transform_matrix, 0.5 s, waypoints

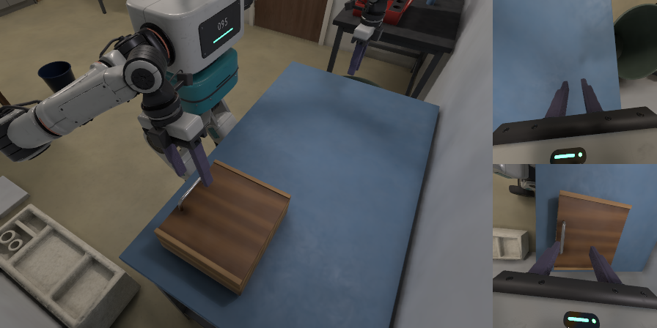R 322 -390 197, 20 0 -98, 98 1 20, 70. L 491 326 137, 0 0 -100, 10 100 0, 30. Base. Camera 615 -651 705, -32 54 -78, 86 51 1
right matrix: -0.007 0.980 0.200 0.322 1.000 0.007 0.000 -0.390 -0.001 0.200 -0.980 0.197; gripper: 0.070
left matrix: -0.995 0.096 -0.002 0.491 0.096 0.995 -0.001 0.326 0.002 -0.001 -1.000 0.137; gripper: 0.030
base: 0.000 0.000 0.000

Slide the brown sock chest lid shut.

done
